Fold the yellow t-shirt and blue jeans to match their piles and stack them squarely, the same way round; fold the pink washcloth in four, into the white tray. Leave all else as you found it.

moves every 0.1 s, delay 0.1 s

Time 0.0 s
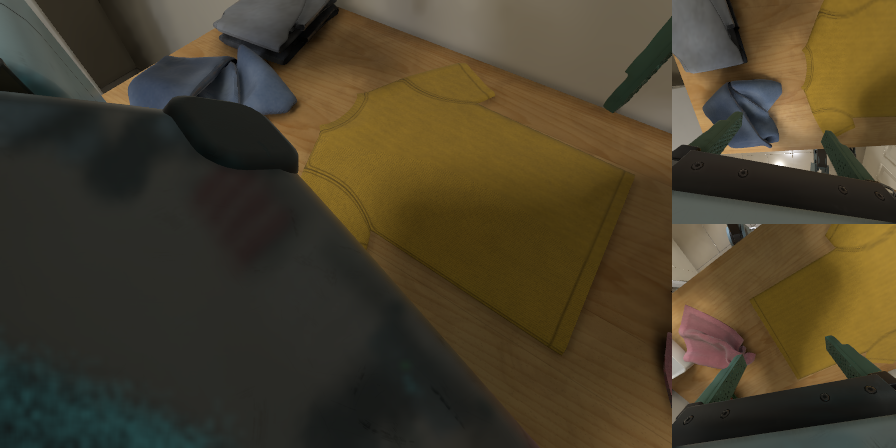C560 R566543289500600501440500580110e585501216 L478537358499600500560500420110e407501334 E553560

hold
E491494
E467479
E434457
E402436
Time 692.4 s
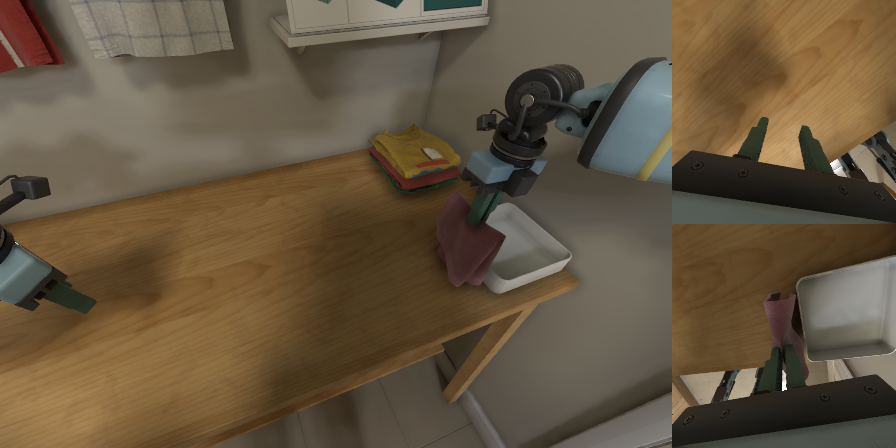C545 R561597346490599496592511538007e608538284 L409597305506598521588504453043e356546234 E500545

R511505504
R511505504500500498500
R512505505501500497500
R512506505501501497500
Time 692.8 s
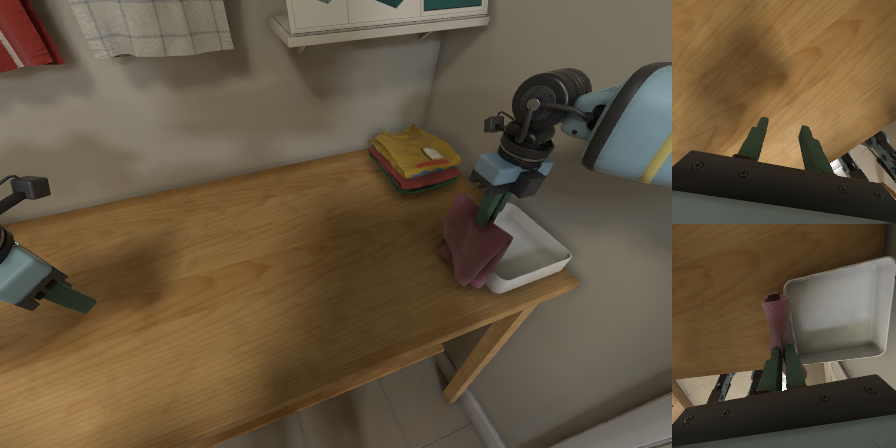C545 R566599348492600497592509537007e609539284 L409597305506598521588504453043e356546234 E500545

R513507505501501496500
R513508505502500496500
R513508505502500495500
R514509505502501495500
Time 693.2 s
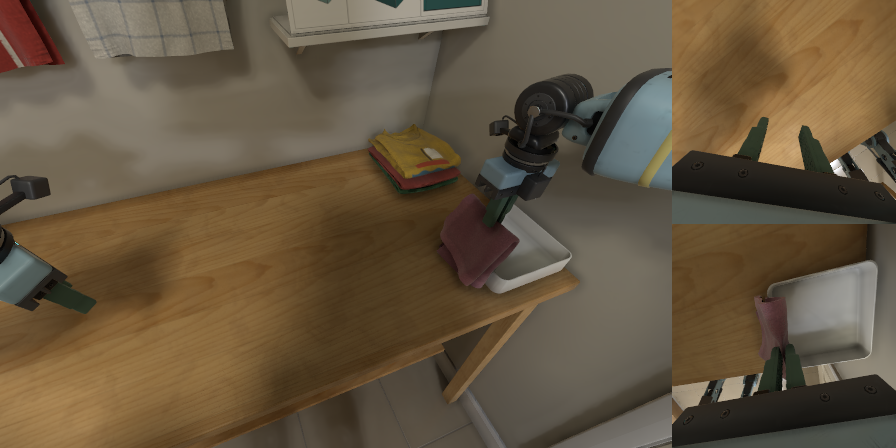C545 R571602350497600499593503537007e609539284 L408597305506598521588504453043e356546234 E500545

R513509505502501495500
R514510505502500495500
R514510505503500494500
R513510505503500494500
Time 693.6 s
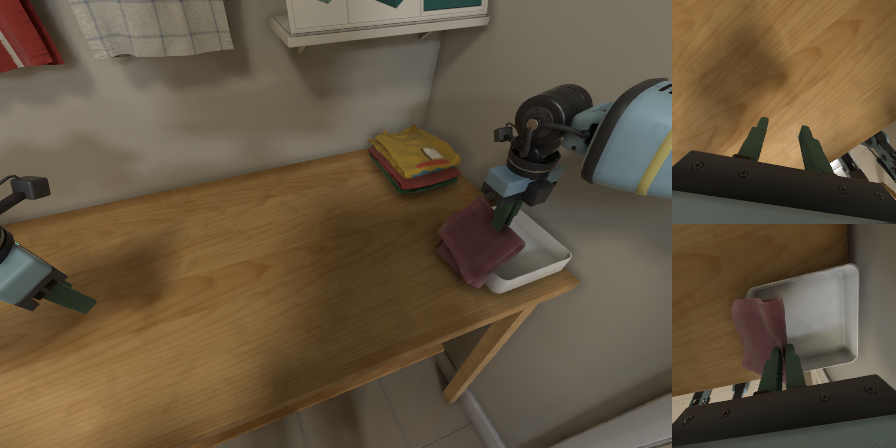C545 R577607353505600501593495537007e609541284 L408597305506598521588504453043e356546234 E500545

R513510505502500495500
R514511506502500495500
R514512506502500494500
R514512505503500494500
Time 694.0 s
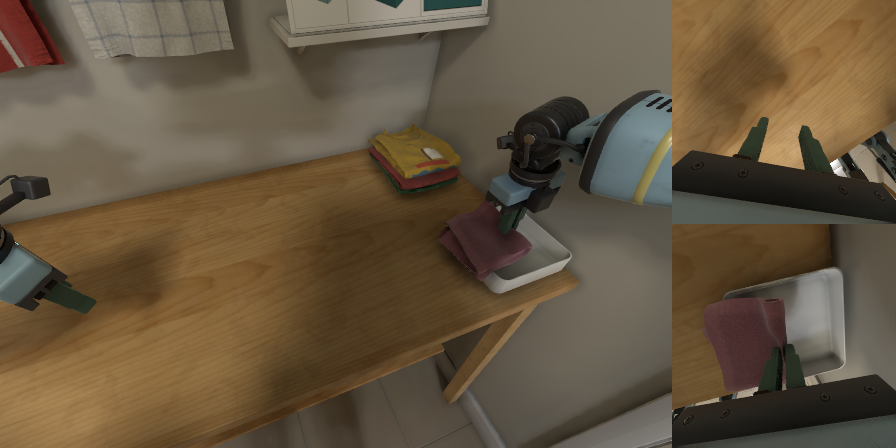C545 R583611355512599505592487536007e609542284 L409597305506598521588504453043e356546234 E500545

R513511505503500494500e499500500
R513511505502501494500
R511509505502500494500
R510510504502500495500
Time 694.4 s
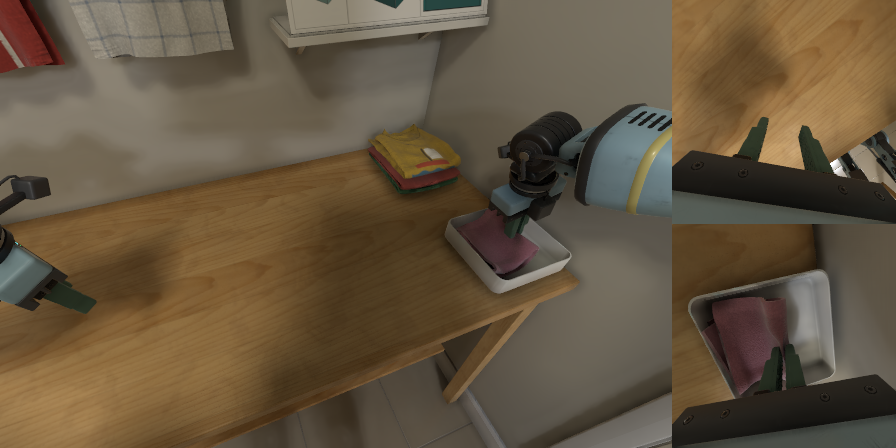C545 R589616357521597508591477536007e607543285 L408597306506598521588505453043e356546234 E500545

R509508504502500495500
R508508503502500495500
R507507503502500496500
R507506502502500496500
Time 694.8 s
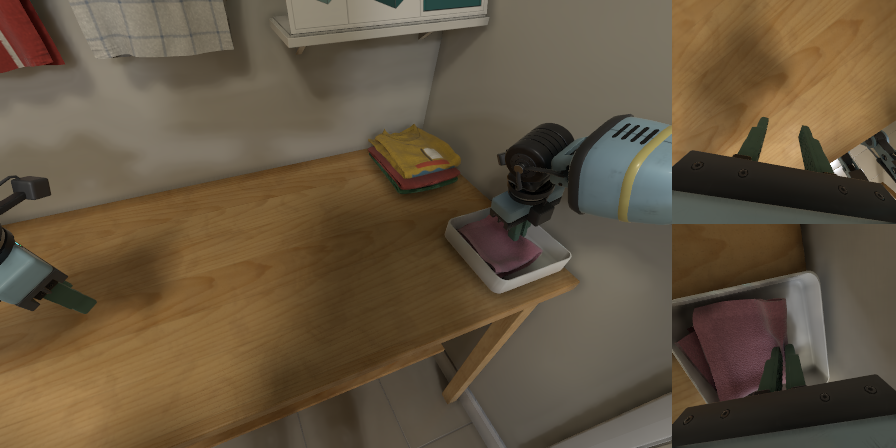C545 R593620359528595511589470535006e606545286 L408597306506598521588504453043e356546234 E500545

R506505502502500496500
R504505502501500497500
R504504502501500497500
R504504501
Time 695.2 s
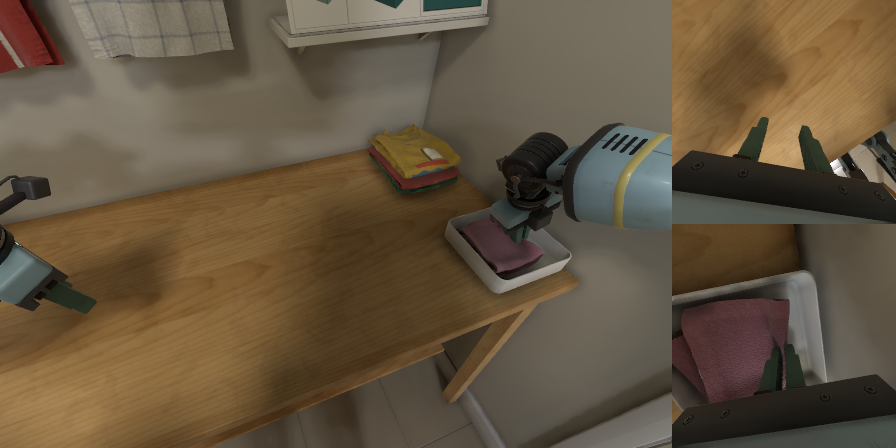C545 R595623360533594513587465534006e606546286 L408597306506598521588504453043e356546234 E500545

R502503501501500499500
hold
R500500500500500499500
hold
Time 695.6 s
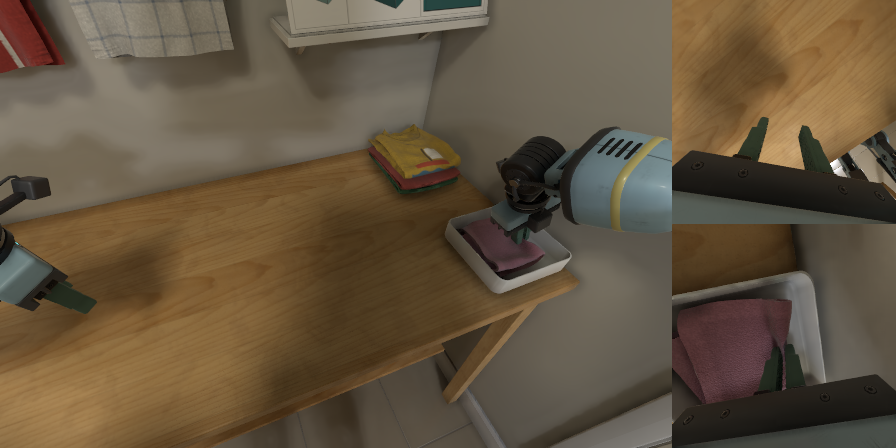C545 R596624360535593514586463534006e606547286 L409597306506598521588504453043e356546234 E500545

R500500500500500500505
hold
R501500500500500500503
R501499500
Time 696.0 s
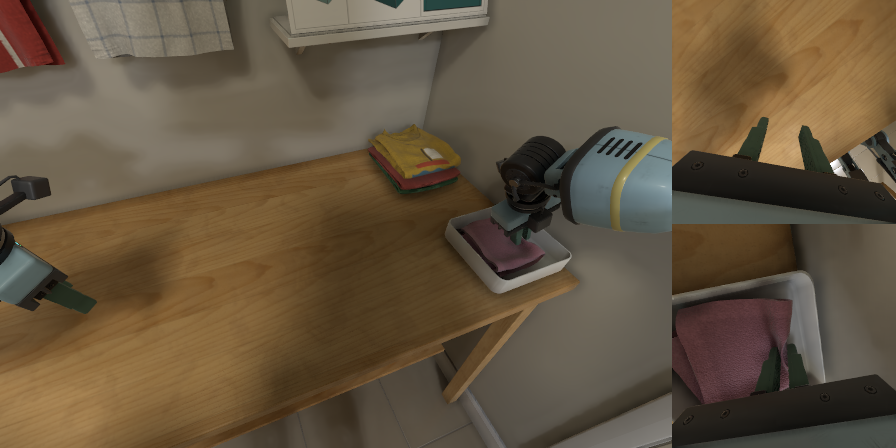C545 R596623360535593514586463534011e606547286 L409597306506598521588504453043e356546234 E500545

R501499501500500500508
R501499501
R501499500
R501497500
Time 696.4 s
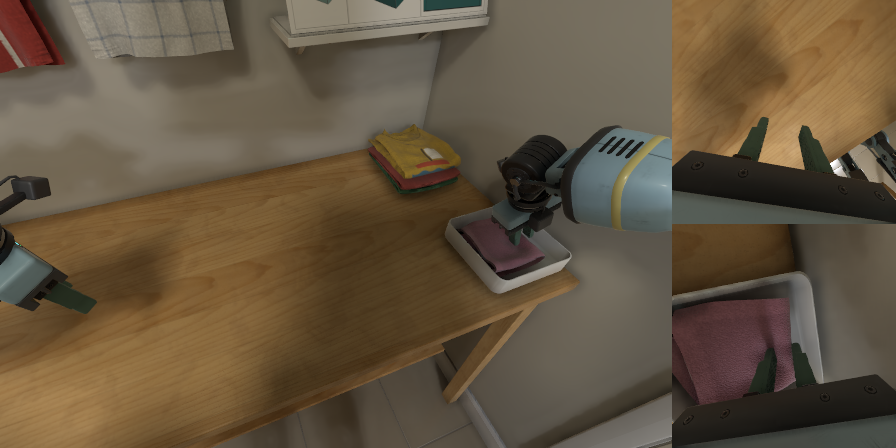C545 R597623360535593514586463534022e606546286 L409597306506598521588504453043e356546234 E500545

R501495501500500499500
R501492501
R501490500500500499503
R501489500501500499500
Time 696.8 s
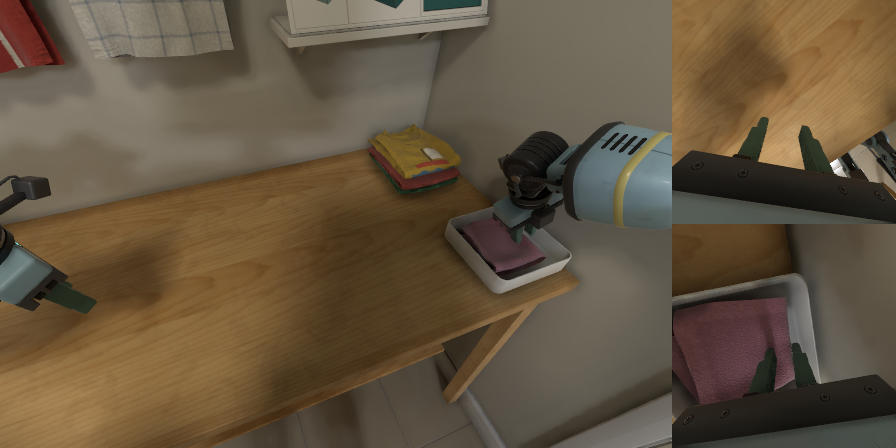C545 R597621361536592514586462534022e606545286 L408597305506598521588504453043e356546234 E500545

R501489500501500499500
R501488500
R500487500500500499504
R498487500500500501500
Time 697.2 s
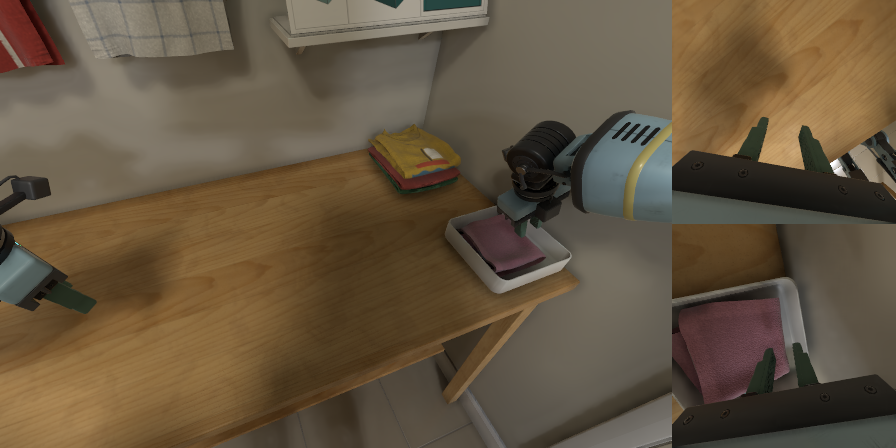C545 R598616361537592515585460534025e607543285 L408597306506598521588504453043e356546234 E500545

R497486500499500504503
R496486499499500505500
R494486498499500505500
R491487497498500505500
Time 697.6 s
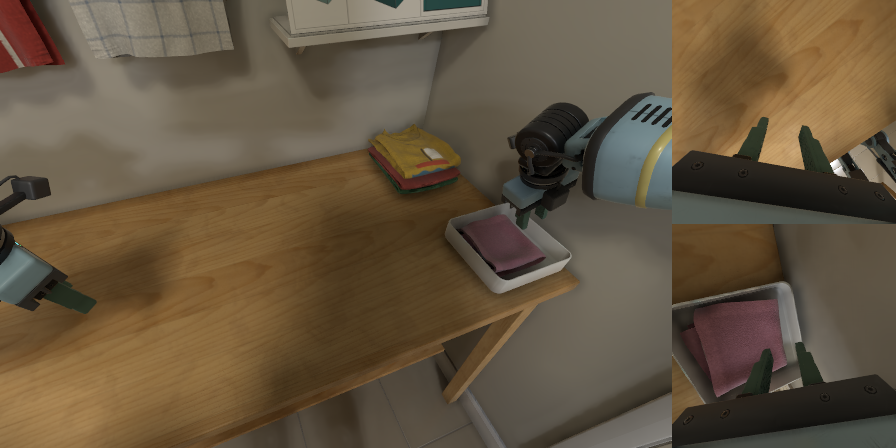C545 R596610360533593514587464534032e608540284 L408597306506598521588504453043e356546234 E500545

R489487497499500505505
R489488497499500505500
R489488497499500505500
R488489497499500504500
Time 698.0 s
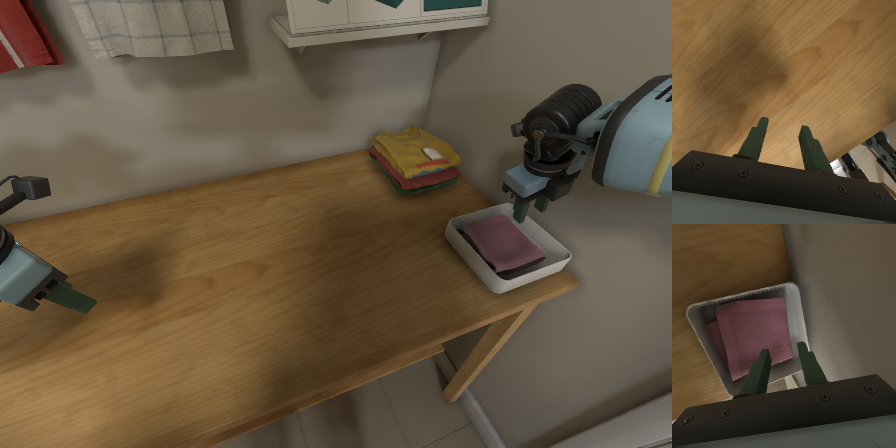C545 R592604359526596512589472535037e609538284 L409597306506598521588504453043e356546234 E500545

R488490497499500504503
R488491498499499504500
R490492498499499503500
R494495498
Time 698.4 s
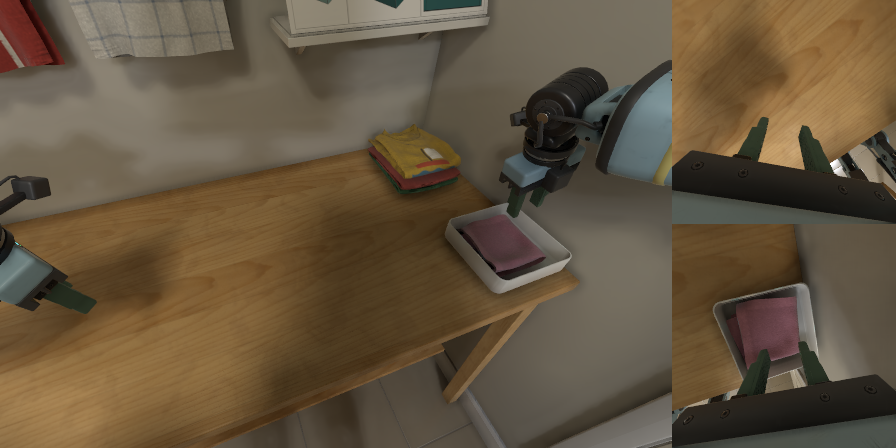C545 R587600358519597511591478535040e609536283 L409597306506598521588504453043e356546234 E500545

hold
hold
hold
hold
R495504502500501501500
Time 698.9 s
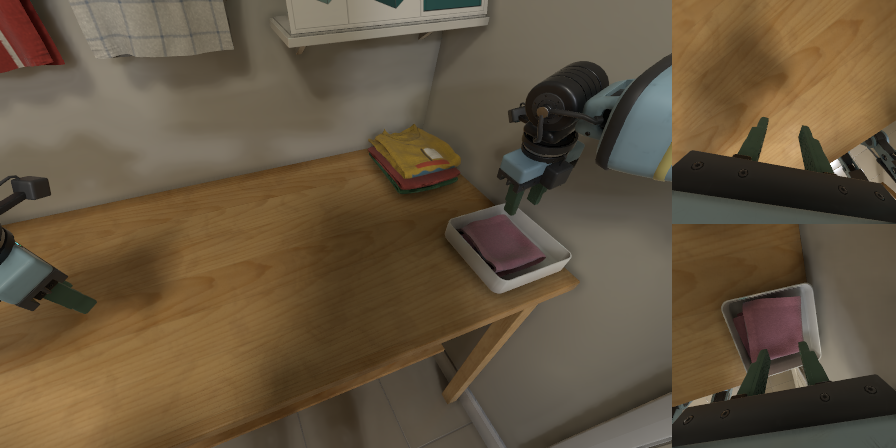C545 R585598357518598511591479536040e609536283 L408597306506598521588504453043e356546234 E500545

R490507505499501502497
R488509506498500503500
R488510507498501503500e488503507
R486512507498501504500
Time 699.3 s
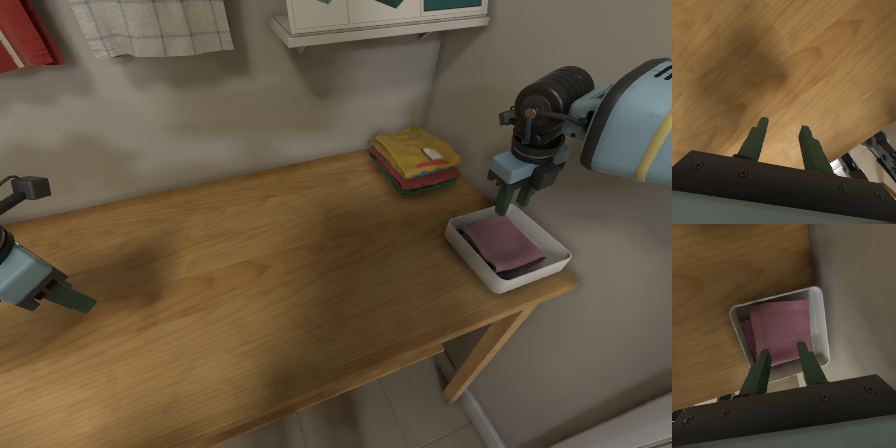C545 R581601359515598509592483535037e606537285 L409597306506598521588504453043e356546234 E500545

R486513507498501504500
R487515506498501504500
R487515506498501504496
R489515506497501504500
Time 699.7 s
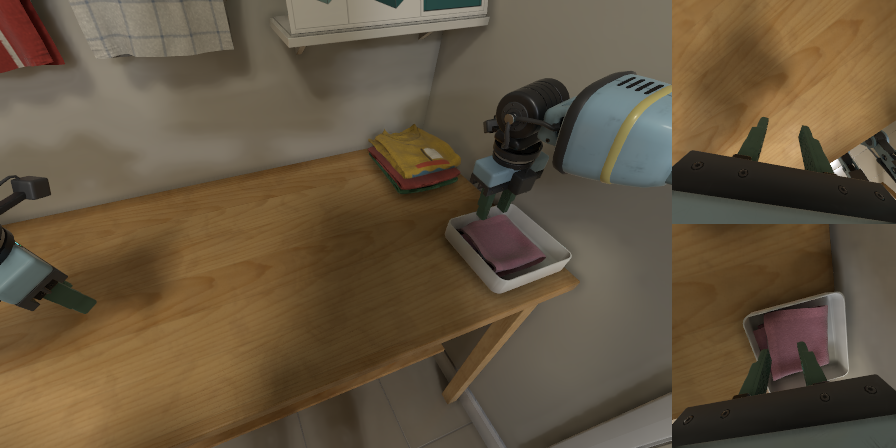C545 R576607362509599505593489534037e600541289 L409597305506598521588504453043e356546234 E500545

R491516505497501504500
R493517504498500504500
R495518504
R495517503500500501500
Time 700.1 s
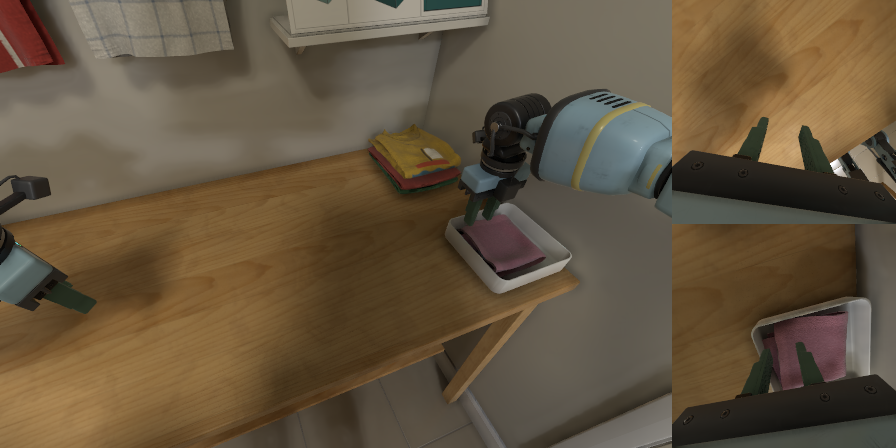C545 R572615364504600501594496534033e594546292 L409597306506598521588504453043e356546234 E500545

R496517502500501501497
R498516502
R499514501
R499511501
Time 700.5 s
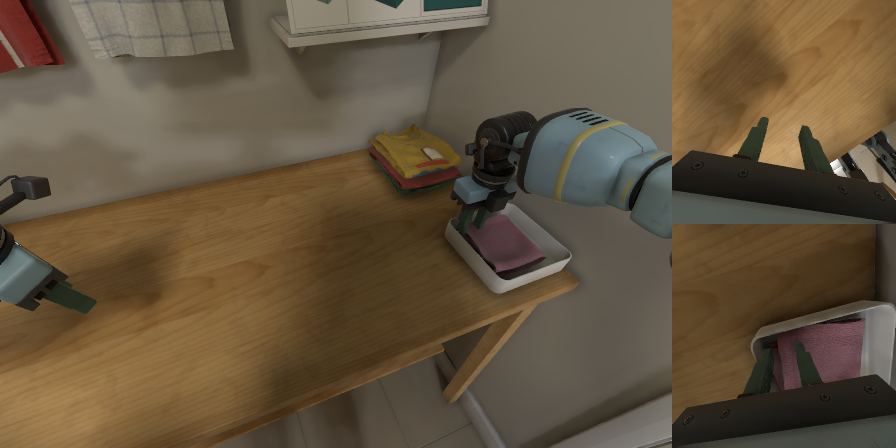C545 R571622365503600501594497533030e591550293 L409597305506598521588504453043e356546234 E500545

R500510500
R500508500
R500506500
hold
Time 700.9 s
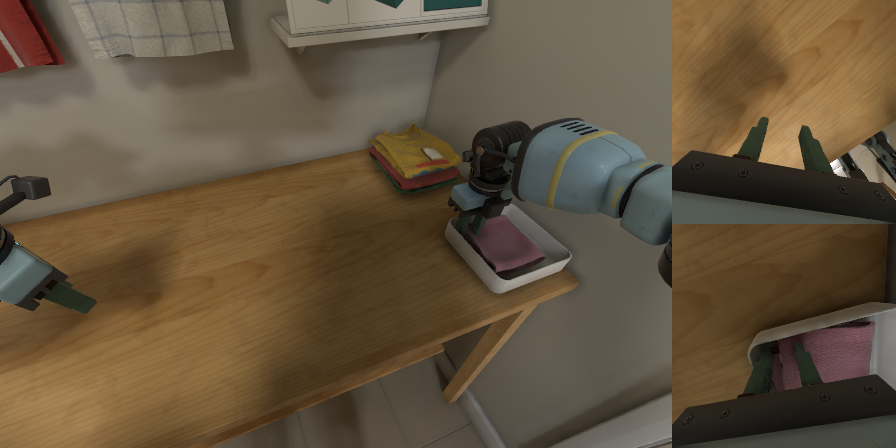C545 R570626365503600501594497533030e590553293 L409597306506598521588504453043e356546234 E500545

hold
R500501500500500500494
hold
hold
hold
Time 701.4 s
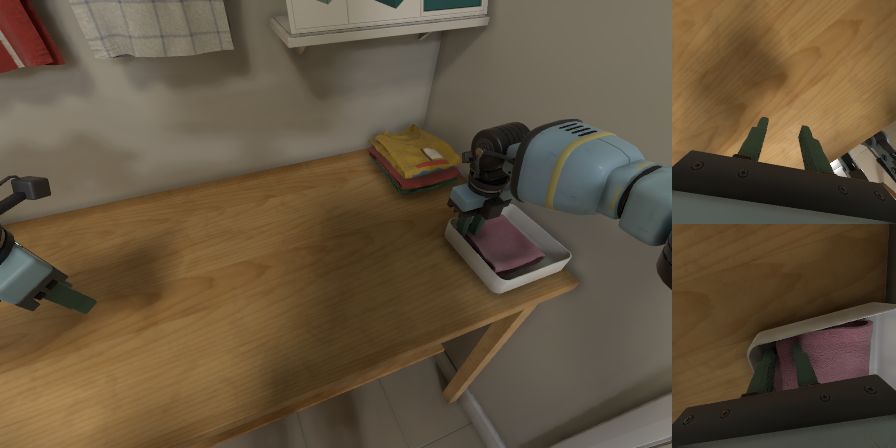C545 R570626366503600501594497533024e590553293 L408597306506598521588504453043e356546234 E500545

R499501499500500500493
hold
hold
R499502500
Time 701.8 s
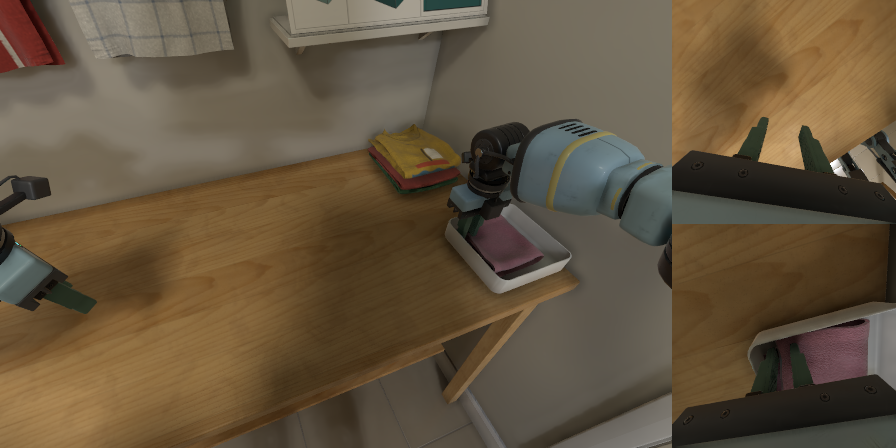C545 R570626365503600501594496533018e590553293 L408597306506598521588504453043e356546234 E500545

R499502500500500500494
R499501499
hold
hold
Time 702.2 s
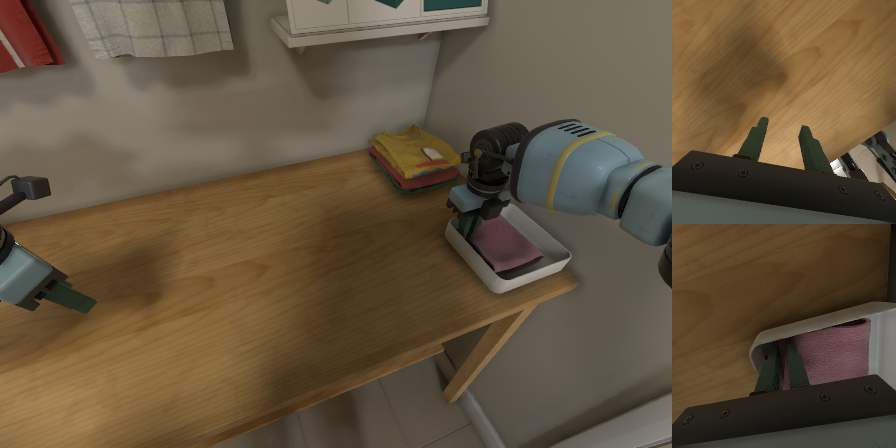C545 R570626365504600501594496533012e590553293 L409597306506598521588504453043e356546234 E500545

R500502500500500500496
R499501500
R499501499500500500495
R499501499
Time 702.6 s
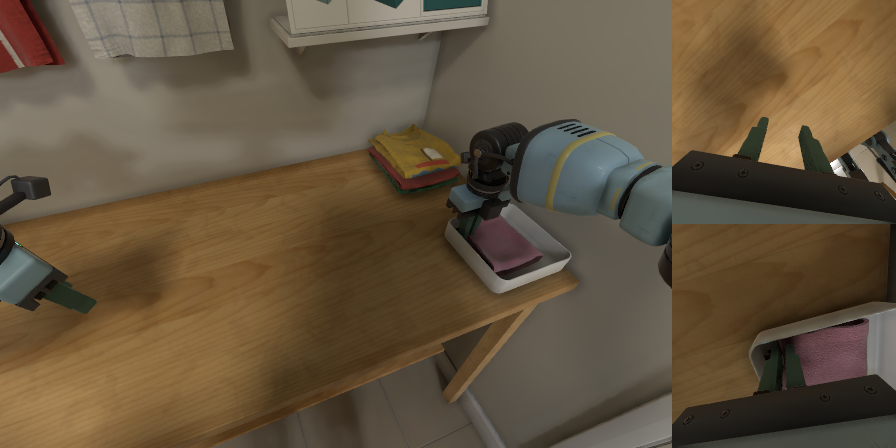C545 R570626365504600502594496533004e590553293 L408597306506598521588504453043e356546234 E500545

R499502500
hold
R499501499499500501500
hold
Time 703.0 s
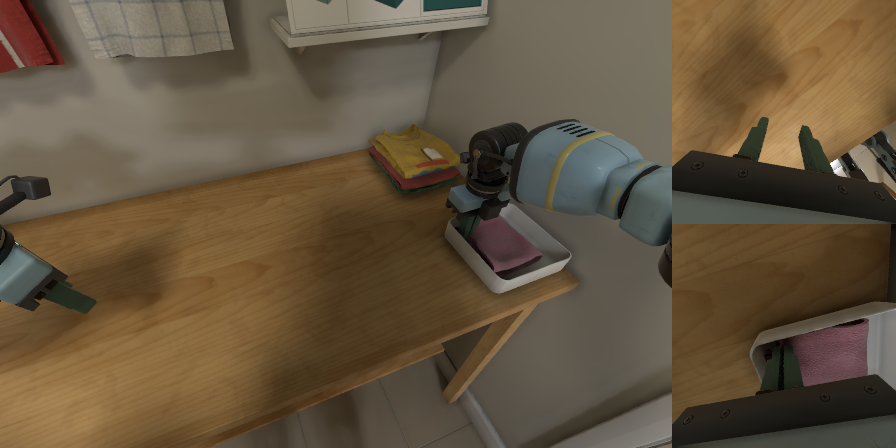C545 R570626365504600502594496533003e590553293 L409597306506598521588504453043e356546234 E500545

hold
R500499499500500500500
R500496499
R500493499
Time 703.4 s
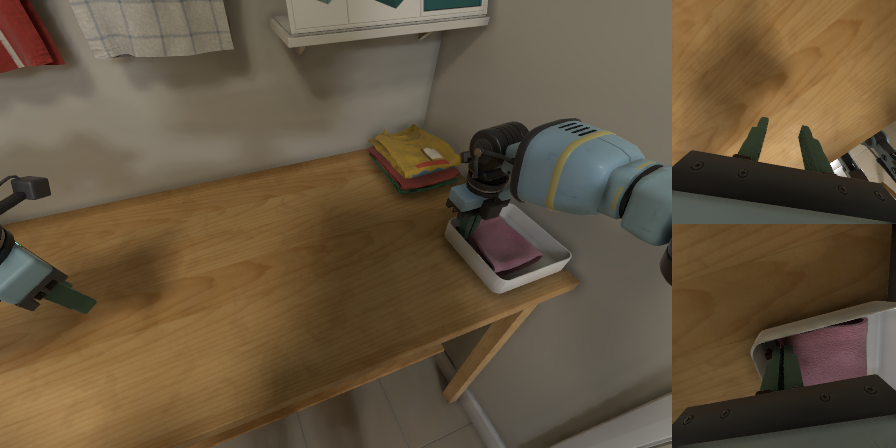C545 R570625365503600501594496533003e590552293 L409597306506598521588504453043e356546234 E500545

R499491498
R499491498
R500493499
hold
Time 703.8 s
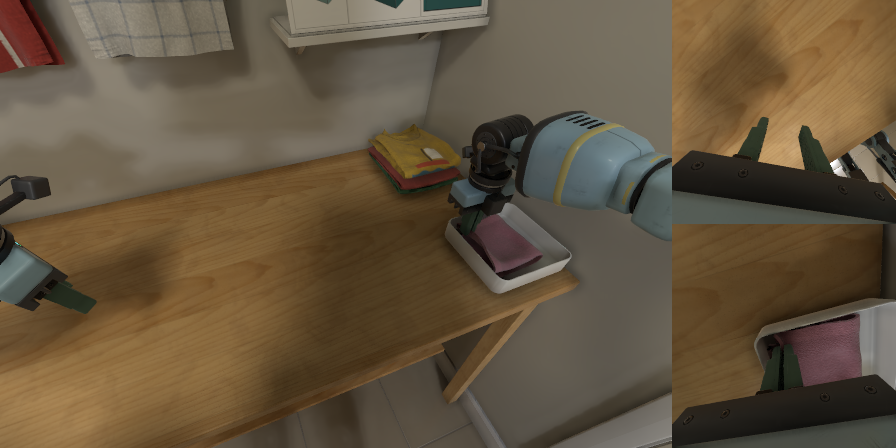C545 R569622364503600501594496533003e592550293 L409597306506598521588504453043e356546234 E500545

R500499500
hold
hold
R501501499501499498500
R501502498501499497500
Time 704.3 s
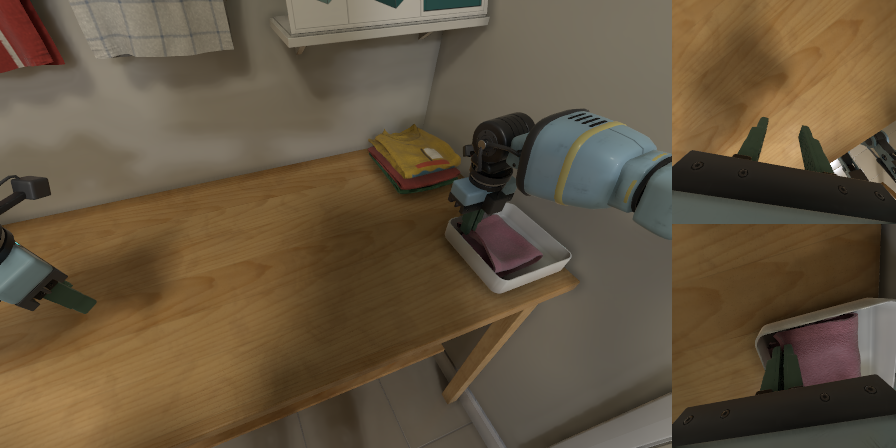C545 R569621364504600501594496533003e592550293 L408597306506598521588504453043e356546234 E500545

R500504497501499496500
R500505497502498495500
R501505496502498495500
R501504497502498495500
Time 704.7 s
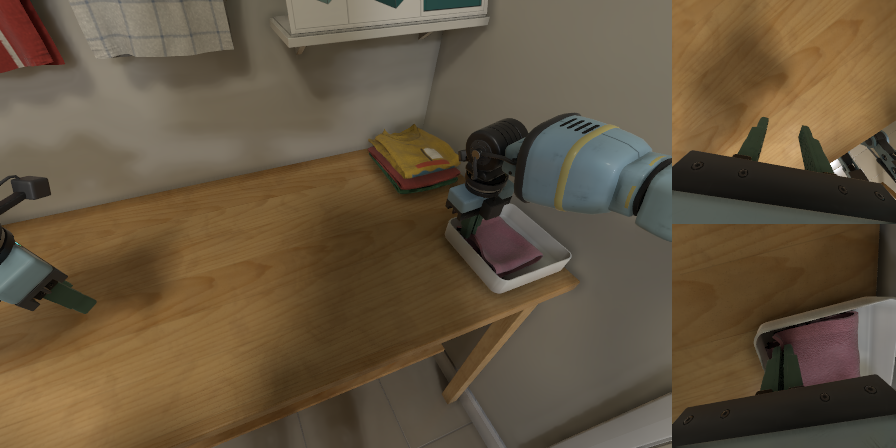C545 R570623363510599504593489536003e593550292 L409597305506598521588504453043e356546234 E500545

R501504497501498495500
R500503498501498496510
R500502499501499498505
R500500499
